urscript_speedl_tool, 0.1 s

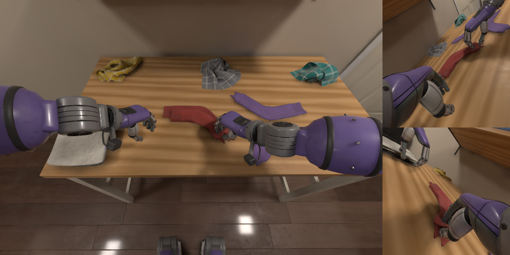R 111 487 291, -15 97 21, -58 -26 77, 14, tips 15 32 124, 21 61 125, 4 61 126, -12 61 122. L -151 445 265, 1 100 1, -57 1 -82, 32, tips 15 -23 124, 21 -70 125, 4 -70 125, -13 -70 121. Base. Head 0 57. Camera 1307, 0 84 54, 100 0 0

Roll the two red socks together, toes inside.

speedl(in_tool([-0.004, 0.007, 0.005, 0.00, 0.00, 0.00]), a=5) # right
rq_move(238) # right
set_thumb([0.000, 0.009, 0.000]) # right
set_index([0.000, -0.016, 0.000]) # right
set_middle([0.000, -0.021, 0.000]) # right
set_ring([0.000, -0.017, 0.000]) # right
speedl(in_tool([0.000, 0.000, 0.000, 0.00, 0.00, 0.00]), a=5) # left
rq_move(171) # left
set_thumb([0.000, 0.000, 0.000]) # left
set_index([0.000, 0.000, 0.000]) # left
set_middle([0.000, 0.000, 0.000]) # left
set_ring([0.000, 0.000, 0.000]) # left
set_base([0.000, 0.000, 0.00])
set_head([0.00, 0.00])
